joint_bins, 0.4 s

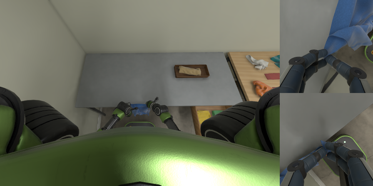R joints -24 -29 102 31 -31 124, 320 -94 874, 21 0 -98, -55 -83 -12, 0, tips 0 -7 146, 12 6 147, -12 8 147. L joints -33 -25 102 9 -77 41, 317 99 873, 56 1 -83, -80 -22 -55, 0, tips 0 7 145, 12 -6 147, -12 -5 146. Torso joints 822. Base. Head 0 69. Camera 86 0 1802, 36 0 -93, 0 -100 0

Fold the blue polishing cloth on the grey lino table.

142 147 111 139 119 110 0 128 128 128 128 128 128 128 128 128 145 146 110 128 125 111 0 128 128 128 128 128 128 128 128 128 128 128 128 128 128 128
